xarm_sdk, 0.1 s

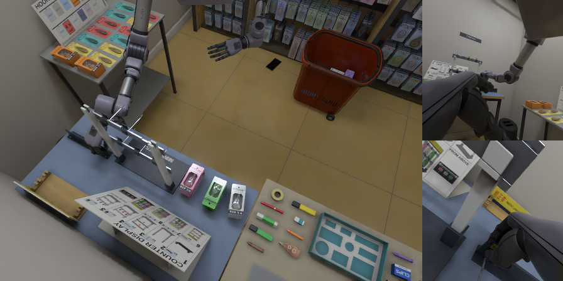R 608 -481 48, 9 -7 -99, 86 -49 11, 8, tips 15 35 124, 21 58 125, 5 58 125, -11 40 59, -27 38 53. L 81 39 142, -16 -87 -46, -76 41 -50, 96, tips 15 12 123, 26 -105 124, 5 -106 125, -16 -106 122, -40 -102 103. Base. Camera 1135 -5 1072, -48 1 -88, 3 100 -1
right.set_servo_cartesian([608.0, -481.5, 47.8, 173.6, 1.0, 60.1])
right.set_gripper_position(67)
right.move_thumb(15.0, 35.4, 123.6)
right.move_index(21.4, 58.0, 125.2)
right.move_middle(5.0, 58.0, 125.3)
right.move_ring(-11.5, 40.1, 58.8)
right.move_little(-27.3, 38.4, 53.4)
left.set_servo_cartesian([81.3, 38.5, 142.1, -132.5, -47.2, -156.7])
left.set_gripper_position(850)
left.move_thumb(15.0, 12.0, 123.1)
left.move_index(25.9, -105.4, 124.4)
left.move_middle(5.0, -106.2, 125.3)
left.move_ring(-16.1, -106.3, 121.7)
left.move_little(-39.7, -102.0, 103.2)
base.move(0.0, 0.0, 0.0)

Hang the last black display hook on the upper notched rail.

right.set_servo_cartesian([608.1, -481.5, 58.9, 173.6, 1.0, 60.0])
right.set_gripper_position(0)
right.move_thumb(17.1, 52.9, 117.2)
right.move_index(20.4, 47.3, 121.3)
right.move_middle(5.0, 48.7, 120.6)
right.move_ring(-11.4, 41.0, 57.0)
right.move_little(-27.2, 38.9, 52.4)
left.set_servo_cartesian([81.1, 38.6, 142.1, -132.5, -47.2, -156.7])
